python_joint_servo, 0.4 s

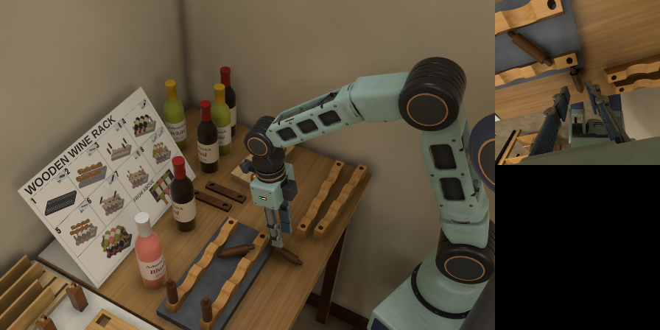R joints -27 19 -3 112 3 61 2, 372 166 93, -19 -5 -98, 34 -94 -2, 36. Torso joints 306. Base. Camera -145 724 1070, 53 -47 -71, -65 -76 0
arm.servo_j([-0.478, 0.331, -0.057, 1.956, 0.056, 1.057, 0.038])
arm.gripper.move(0.036)
torso.move(0.306)
base.move(0.000, 0.000, 0.000)

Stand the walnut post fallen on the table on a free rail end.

arm.servo_j([-0.485, 0.367, -0.052, 2.008, 0.050, 0.964, 0.043])
